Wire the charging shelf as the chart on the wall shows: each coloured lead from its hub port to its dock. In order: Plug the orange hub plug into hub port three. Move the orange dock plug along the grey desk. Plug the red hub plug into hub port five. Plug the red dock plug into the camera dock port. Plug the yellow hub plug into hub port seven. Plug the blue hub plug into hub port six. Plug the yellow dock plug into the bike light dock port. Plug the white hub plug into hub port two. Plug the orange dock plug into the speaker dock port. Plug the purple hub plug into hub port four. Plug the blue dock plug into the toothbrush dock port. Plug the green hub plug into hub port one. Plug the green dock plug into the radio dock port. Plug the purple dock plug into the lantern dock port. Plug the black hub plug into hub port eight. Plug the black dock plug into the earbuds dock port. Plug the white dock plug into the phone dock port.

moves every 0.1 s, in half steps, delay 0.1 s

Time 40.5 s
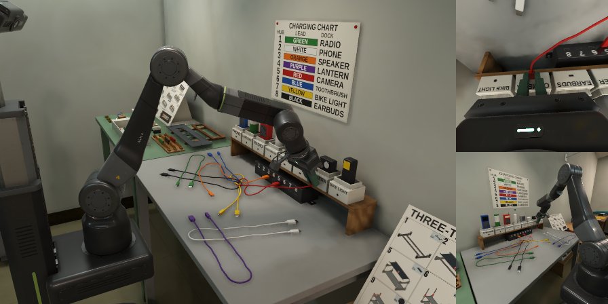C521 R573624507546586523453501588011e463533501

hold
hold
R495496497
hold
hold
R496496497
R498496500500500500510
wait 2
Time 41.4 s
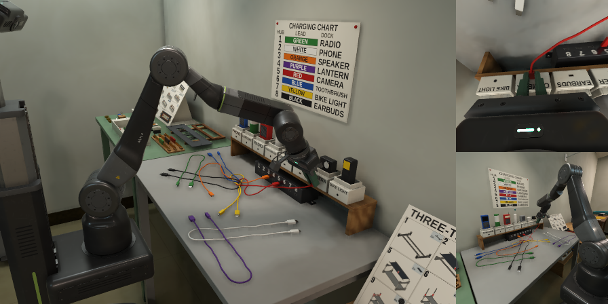C521 R573624507546586524453500588019e463533501

hold
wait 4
R500498502
hold
hold
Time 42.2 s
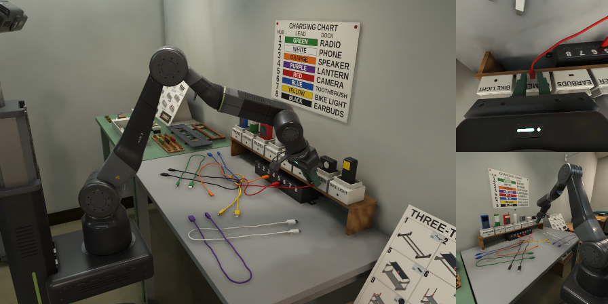C521 R574624507546586524453501588021e463533501

hold
R485480495500502500500
R469462490500506500507
R453470490500528500500
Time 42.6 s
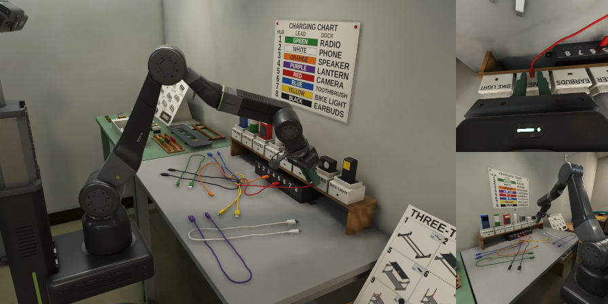C521 R571620506546586523455501589021e459530500

R442494496500552502500
R438506501500564502500
R438512501500566502500
R438514501500566502500
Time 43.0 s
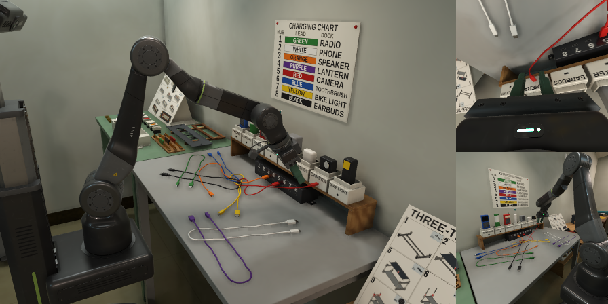C521 R558621506550586501497500600028e448525504

R438516501500568502500
R436518501500568500500
R436520501502568500500
R436524501502568500500
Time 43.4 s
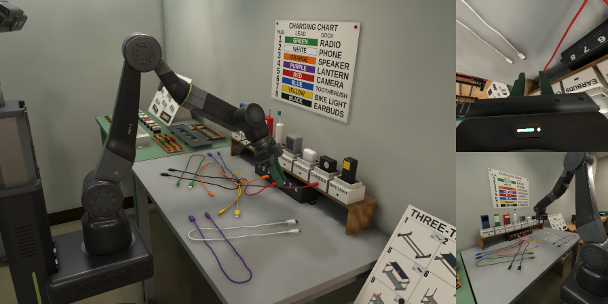C521 R544625506544587477546500589028e443524507

R436526501502568502500
R436528501502568502500
R436530503502568500500
R434534505502568500500
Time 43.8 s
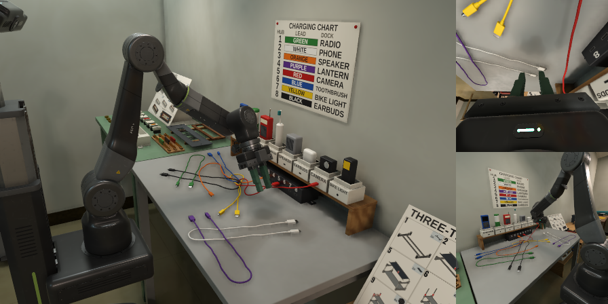C521 R531631507526587459584500554028e444525512

R434534505502566500500
R436534505502564500500
R440530506502562500500
R454524505502546502500
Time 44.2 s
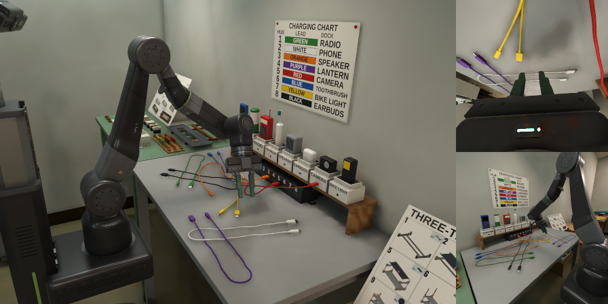C521 R517639508504588453600499508028e448527516

R471514502502528502500
R485506501502514500500
R494502501500506500500
hold
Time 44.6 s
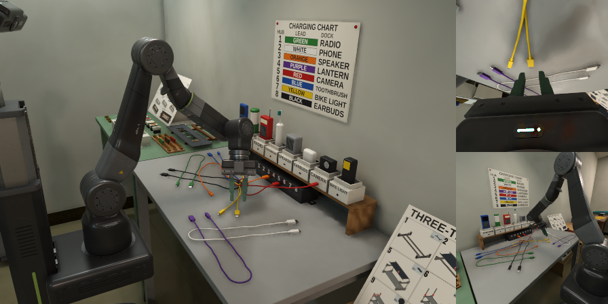C521 R513641508497588453600500494028e449528517

hold
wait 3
R498500498
hold
R498498498
